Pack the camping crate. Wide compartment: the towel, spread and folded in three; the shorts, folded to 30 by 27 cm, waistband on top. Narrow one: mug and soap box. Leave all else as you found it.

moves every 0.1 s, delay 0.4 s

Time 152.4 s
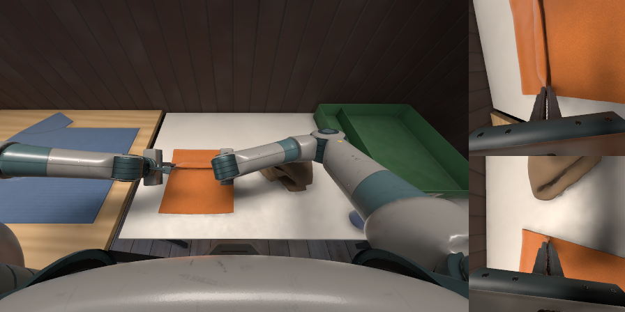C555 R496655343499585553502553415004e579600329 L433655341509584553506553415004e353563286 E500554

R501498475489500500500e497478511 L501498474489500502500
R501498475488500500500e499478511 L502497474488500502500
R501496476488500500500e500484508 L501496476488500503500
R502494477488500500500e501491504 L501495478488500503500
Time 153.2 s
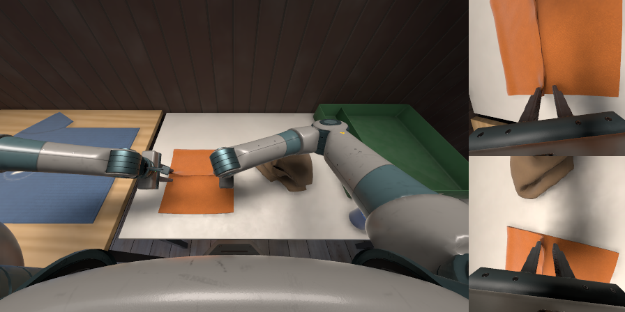C555 R497653330499594535503535406030e578592333 L434654328506594535504534406030e353558288 E500554

R501490484489500500500e501483506 L501490485489500502500
R501491487490500500500e502488504 L501490488490500502500
R501492490493500500500 L501491490492500502500
R501494493495500500500 L501494493
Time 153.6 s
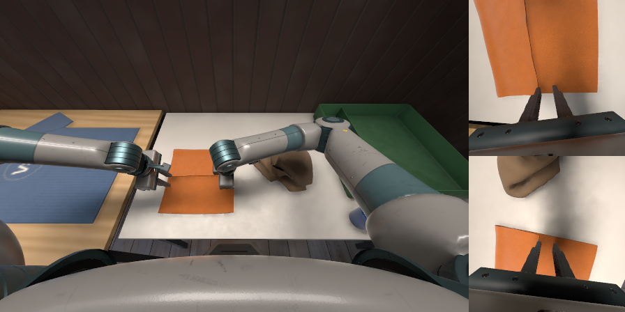C555 R497651323499598521503521402030e578591333 L434651321504598521503521402030e355554290 E500554

L501497496
hold
hold
R500500500
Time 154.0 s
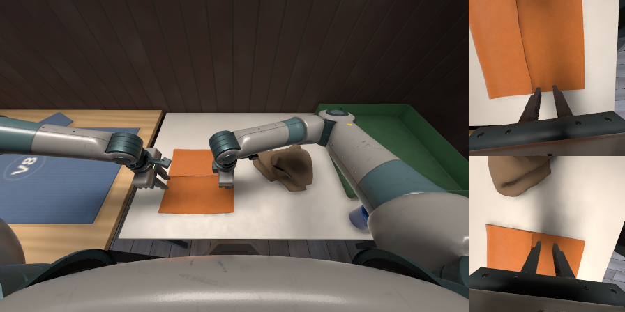C555 R497648318500600509503509400030e579586335 L434648317502600509503509400030e356550293 E500554

L500500499
Re501499498 Le501497502
R501500499e501497497 Le502495503
Re502494496 Le503492505
Re502493496 L502500499e504493505
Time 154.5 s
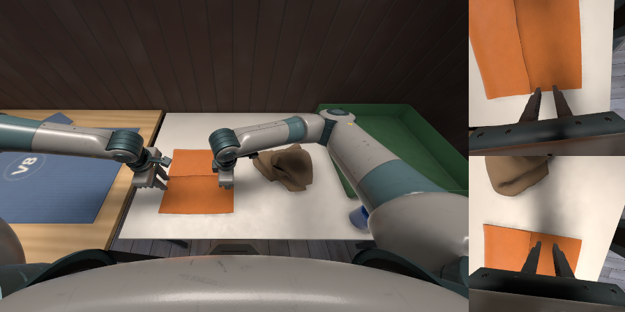C555 R497648318500600507503507400030e579586335 L434648316501600507503507400030e357550293 E500554

Re502491495 Le504492505
R501500499e502490494 L501500499e504491505
Re502489493 Le504489505
Re502489493 Le504489505
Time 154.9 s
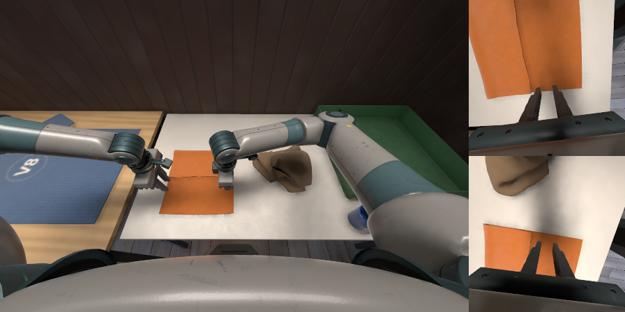C555 R497651318500600507503507400030e579588334 L434651316501600507503507400030e357551294 E500554

Re502489494 L501499499e504490504
R501499499e502490494 Le504491504
Re501490495 L501498499e504491503
Re501491496 Le503492503
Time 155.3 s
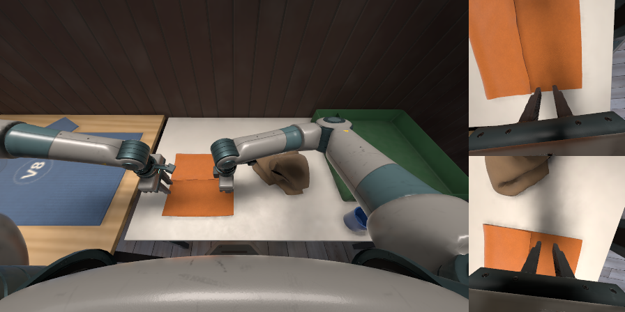C555 R497657318500600507503507400030e579591333 L434658316501600507503507400030e358554295 E500554

Re501493497 Le503494502
R501499499 L501498499
hold
hold
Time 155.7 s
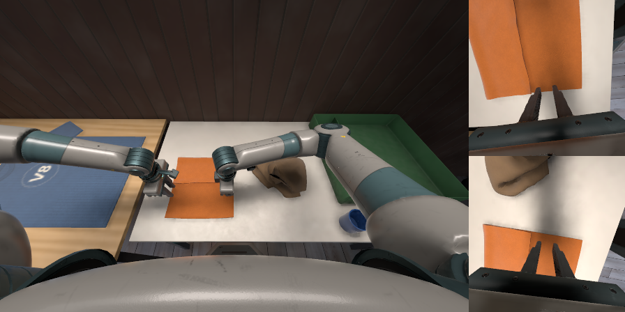C555 R497667318500600507503507400030e580596331 L434667316501600507503507400030e360560297 E500554

R501498498500500500510 L501499498500500500510
R501499491 L501499491499500500500
R501500482499500500500 L501500482e496507493
R502503474498500500500 L501502474498500501500e496514491
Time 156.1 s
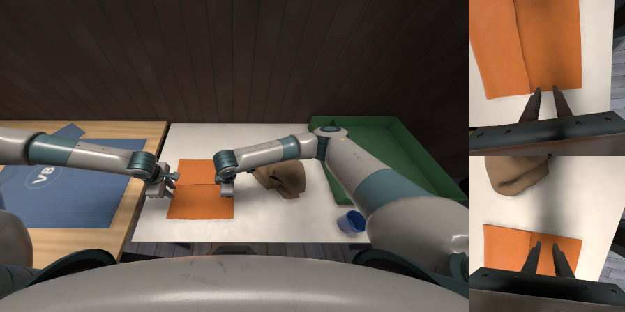C555 R497670318500600507503507400030e580598330 L434670316501600507503507400030e360562297 E500554

R502505470497500500500 L501505469497500501500e495516490
R502509469496500500500 L501509469496500501500
R502511472496500500500 L501511472496500501500
R502514476 L501514475
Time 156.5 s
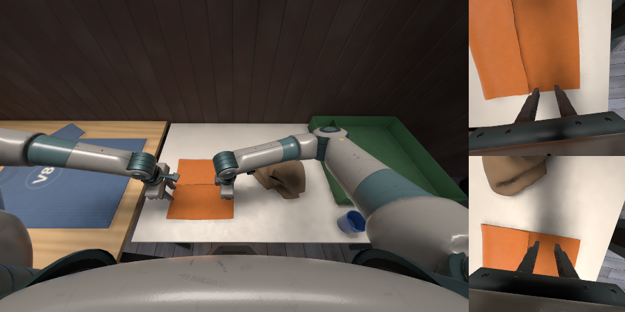C555 R497670315500600506503506400040e580599329 L434670314501600506503506400040e360563296 E500554

R501516479498500500500 L501516479498500500500
R501517484 L501517484
R501517488 L501517489499500500500
R501512493 L501512493
